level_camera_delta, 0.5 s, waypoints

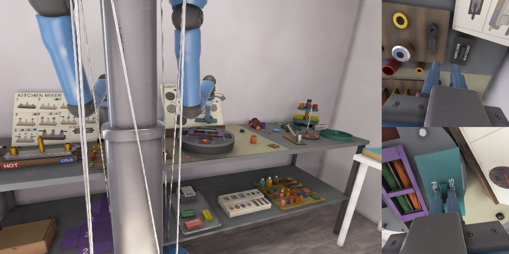R 114 280 1194, 3 100 9, 11 -9 99, 11. L -461 297 1105, 0 100 1, -26 -1 97, 24. Base. Camera 422, 1 28 96, 100 -4 0

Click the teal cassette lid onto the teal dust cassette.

R504530489490499503489 L485499548499500499500 B500500500
